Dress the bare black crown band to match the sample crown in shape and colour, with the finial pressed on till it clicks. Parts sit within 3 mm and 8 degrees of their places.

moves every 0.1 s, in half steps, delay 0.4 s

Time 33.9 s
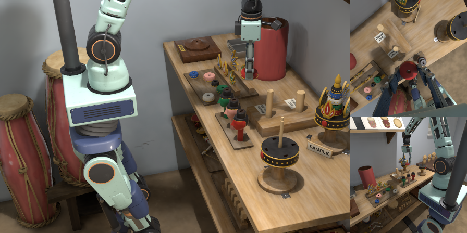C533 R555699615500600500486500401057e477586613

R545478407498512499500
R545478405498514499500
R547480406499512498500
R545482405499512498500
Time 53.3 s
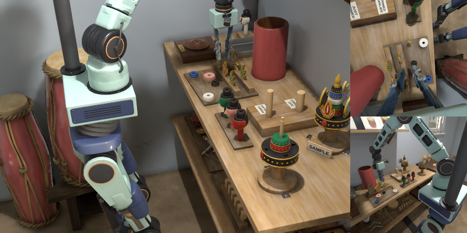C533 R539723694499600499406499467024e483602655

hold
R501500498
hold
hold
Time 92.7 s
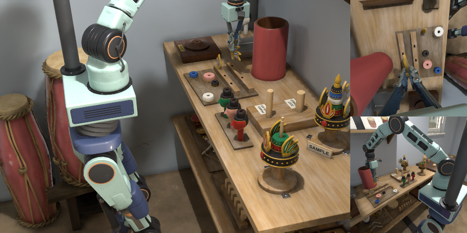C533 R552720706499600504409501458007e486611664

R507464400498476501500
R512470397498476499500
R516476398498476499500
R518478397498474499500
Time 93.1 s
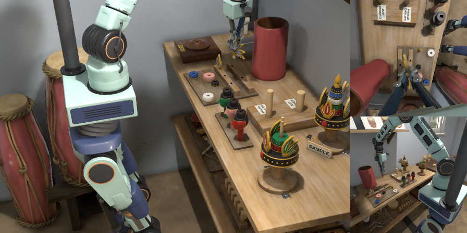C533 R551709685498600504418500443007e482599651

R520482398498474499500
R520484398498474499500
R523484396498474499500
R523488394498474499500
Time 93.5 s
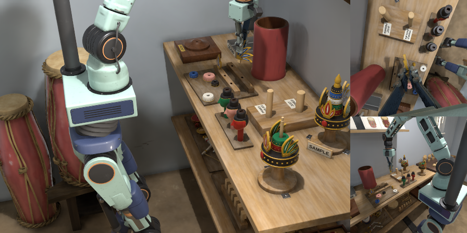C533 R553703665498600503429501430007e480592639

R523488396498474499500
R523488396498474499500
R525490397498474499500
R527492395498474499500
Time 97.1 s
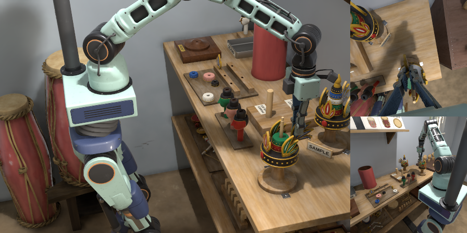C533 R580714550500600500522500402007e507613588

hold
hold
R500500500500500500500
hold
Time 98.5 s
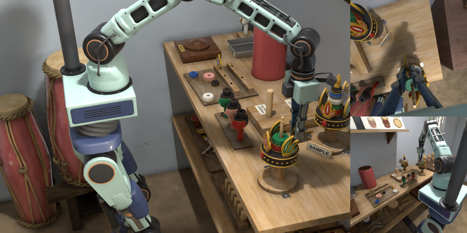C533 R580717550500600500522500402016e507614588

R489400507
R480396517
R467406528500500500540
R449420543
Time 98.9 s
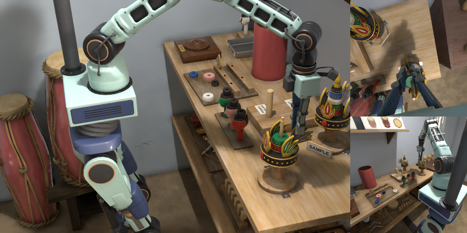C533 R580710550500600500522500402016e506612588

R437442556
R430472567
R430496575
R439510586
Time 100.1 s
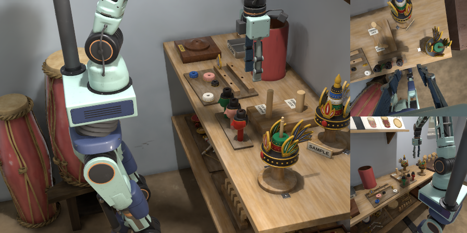C533 R551685589501600499522499402056e470583608

R466522600
R465522602504500501500
R465522602
R468522601
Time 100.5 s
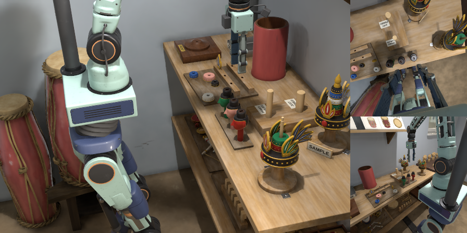C533 R543689609500600499522499402056e463580613

R468522601
R466522600
R467528597
R472544586
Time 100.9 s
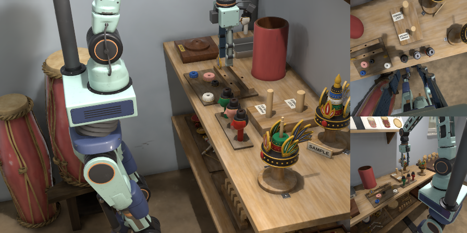C533 R536694631500600499522499402056e460580616

R477564570
R483586551501500502500
R490600534
R494606521
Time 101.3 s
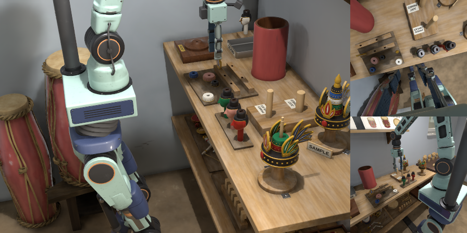C533 R528699653500600499522499402056e462581622

R497606511
R498600506
R499590502
R500566500
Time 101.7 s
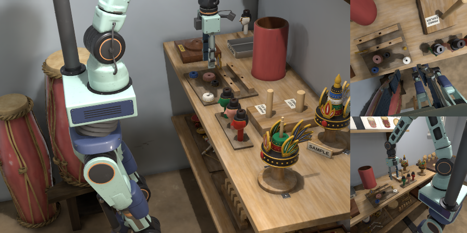C533 R524718668499600499522499402056e473586631

R500540500
R500516500501500498500
hold
hold
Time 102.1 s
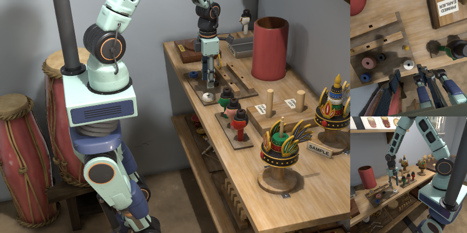C533 R523738670499600499522500402056e486596640

hold
hold
hold
hold
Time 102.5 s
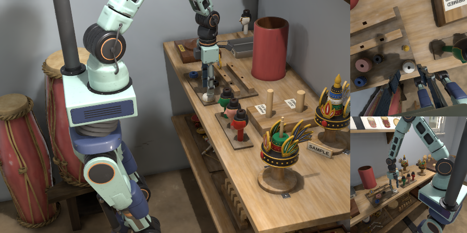C533 R523745670499600500522500402056e488599642

R500520500
R498538499
R500540500
R500534500
R500520500
hold
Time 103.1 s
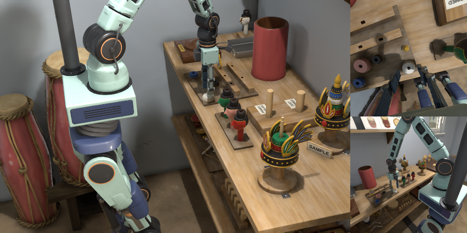C533 R522748670499600500522500402056e489600643

hold
R499500498500500500460
R500500500500500500460
R500500500500500500460
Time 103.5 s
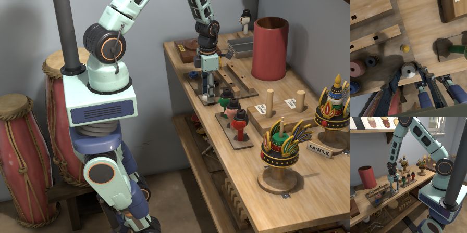C533 R523754670499600500522500402056e493604646

R500500500500500500460
R500500500500500500490
R500500500500500500490
R500500500500500500490
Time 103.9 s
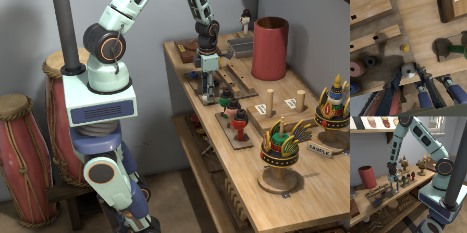C533 R523754670499600500522500402045e493604646

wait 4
R500478500
R500450500
R499422498
R501406496500502500500
R500398492
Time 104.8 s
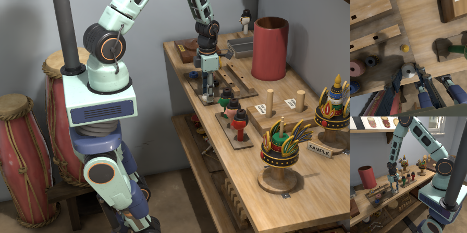C533 R522754670499600500522500402045e493604646

R500398487499502502500
R501396482499504502500
R502398473499504502500
R503408461499506502500
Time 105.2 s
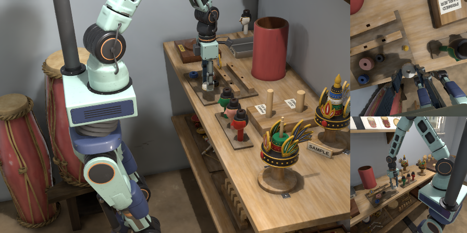C533 R523741670500600500521500402045e484595639

R505424449499510502500
R505446441498512501500
R506466433498512501500
R510472417500516500500
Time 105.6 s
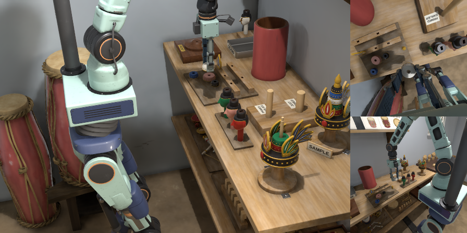C533 R523718666500600500519500402045e470585629

R515472407500520500500
R522474400498520499500
R528480400498520501500
R534482400498520501500
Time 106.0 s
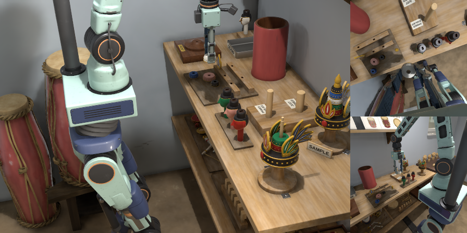C533 R524702653499600500511500401045e461580621

R538484401498520499500
R539488403498520499500
R542488402498520499500
R543492404498520499500
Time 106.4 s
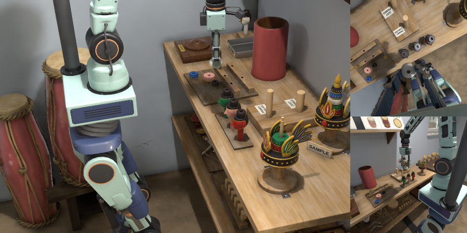C533 R528697631499600500495500400045e456579615

R545492405498520499500
R545494405498520499500
R547496406499520498500
R550496404501520498500
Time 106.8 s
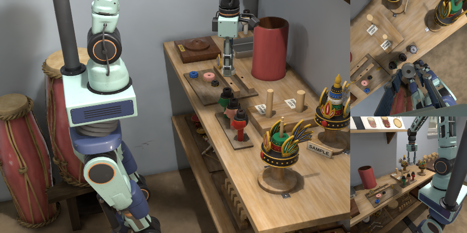C533 R537694609499600500480500402045e461580613

R550496404500520500500
R549498406498520499500
R549498406498520499500
R548498408499520498500
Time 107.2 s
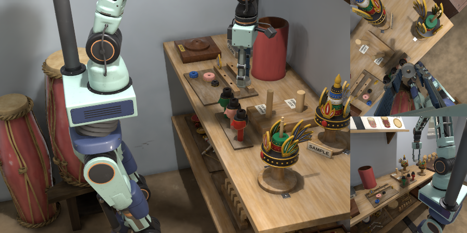C533 R547692589499600500465500406045e471583609

R548500410499518498500
R541502418499516498500
R533506437498514499500
R520512462
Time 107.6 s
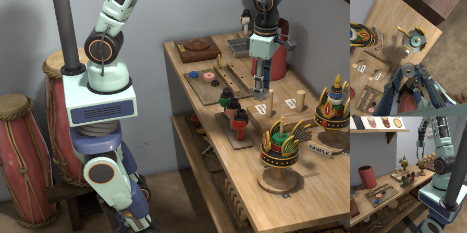C533 R558692567498600501451500413045e484590602

R509516484499504498500
R504510495
hold
hold
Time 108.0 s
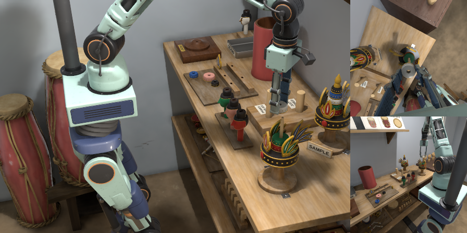C533 R567692550499600501440500420045e495599594

hold
hold
hold
hold
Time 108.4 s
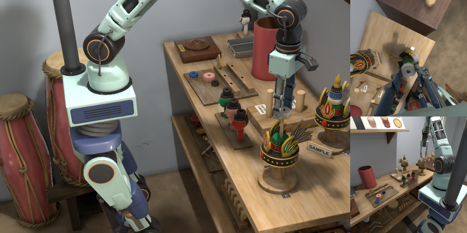C533 R568695547500600500439500421045e496600593

R500510500
R500520500
R500524500
R500524500
R500526500
R500530500
R500542500
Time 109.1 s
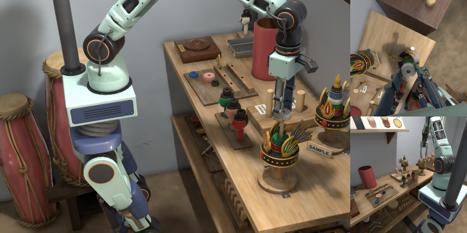C533 R568696547500600500439500421045e497601593

R500552500
R500544500
R500528500
R498518499
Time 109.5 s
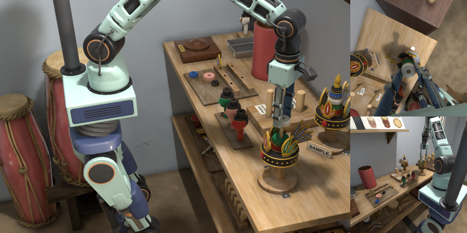C533 R568702547500600500439500421045e498602593

R500514500
hold
hold
R500502500499500502515
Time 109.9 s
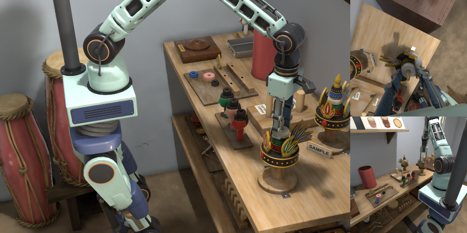C533 R568711548499600500439500421045e501605592

R500502500499500502507
R500502500500500500500
hold
R500496500
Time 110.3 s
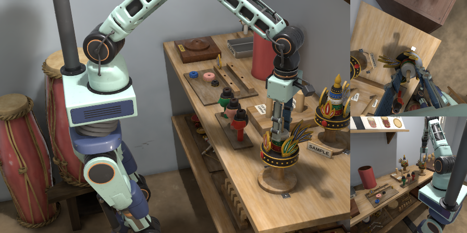C533 R568713547500600500439500421045e501606591

R500474500
R499452504
R488442528500496500500
R475448555500490500497
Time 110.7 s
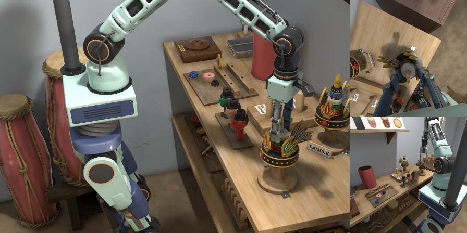C533 R568714547499600500439500421052e502606592

R466462580500488500497
R457478594500486500500
R456490599500484500500
R455494601502484501500
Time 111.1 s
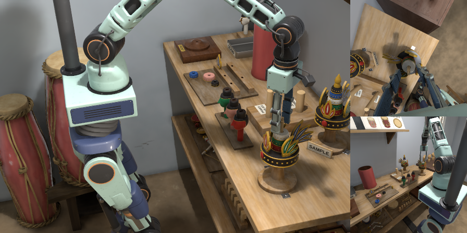C533 R567707548500600500439500421052e498602594

R455498601501486502500
R455502601501486502500
R454506603501484502500
R455508601501484502500
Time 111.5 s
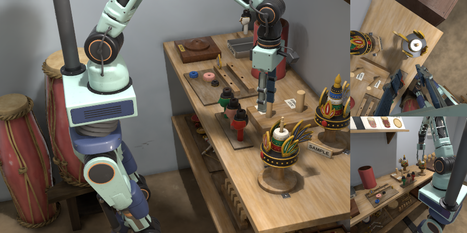C533 R559700566501600499447500415049e485591603

R457508602502486501500
R458508600500486500500
R455510601499484502500
R455512601501484502500
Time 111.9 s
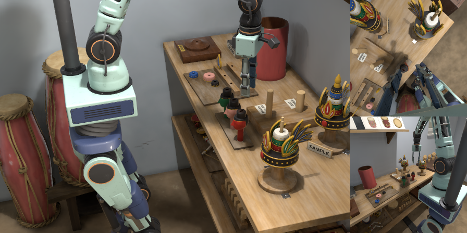C533 R548700592500600499459500409049e474584610

R457512602502484501500
R459514603502484501500
R459516603502484501500
R461516603502486501500
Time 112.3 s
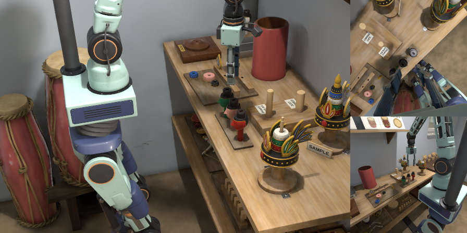C533 R538702614500600499470499405049e466581615

R459518601502486501500
R461522603502484501500
R463524602501484502500
R467526603501486502500
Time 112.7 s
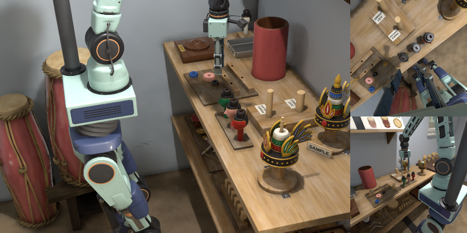C533 R529705637500600499482499402049e462580619

R470532602502486501500
R472538600502484499500
R478548596502486501500
R486556594502486501500
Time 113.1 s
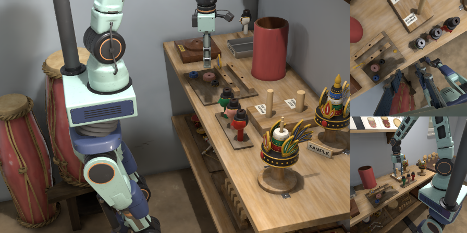C533 R522709657500600499492499400049e464582626

R489560593502486501500
R489562593502488499500
R490562589502488499500
R488564588502488499500
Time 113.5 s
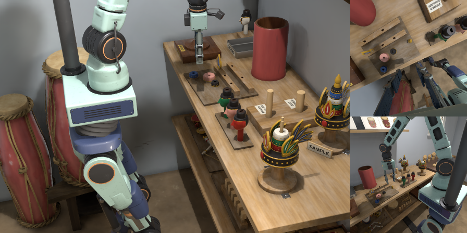C533 R515716679500600499503499400049e470587637

R492558577502488499500
R494550563502490499500
R496540541
R499528516500498500500
